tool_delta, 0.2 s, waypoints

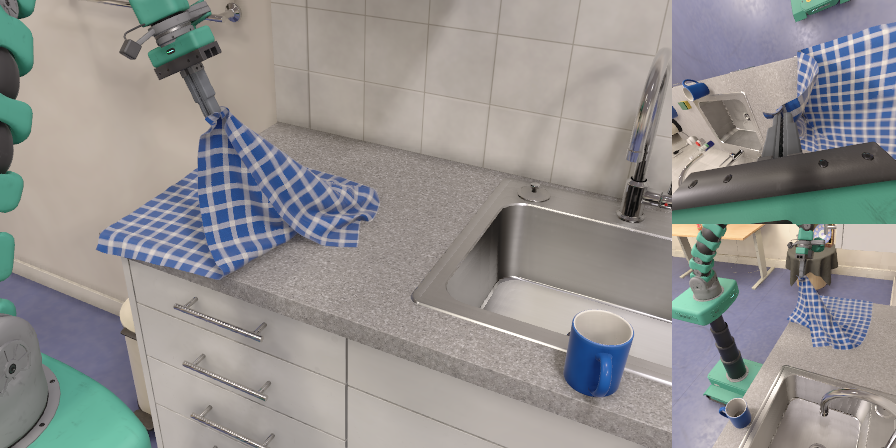R -209 437 1100, 39 90 -21, -78 44 44, 2. Camera 713, 0 51 86, 100 1 0

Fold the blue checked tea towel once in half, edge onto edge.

R507552501500500500501
